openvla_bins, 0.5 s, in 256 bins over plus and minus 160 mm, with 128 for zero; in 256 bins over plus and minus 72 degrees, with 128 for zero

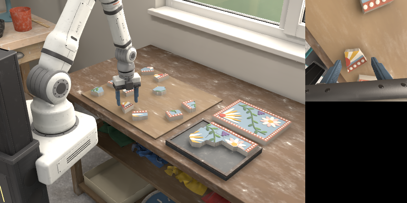R -110 -3 1632, 0 86 51, 94 -18 31, 68. Base. Camera 873, 1 -86 -51

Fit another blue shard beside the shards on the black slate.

128 139 135 128 128 128 94 128 128 128
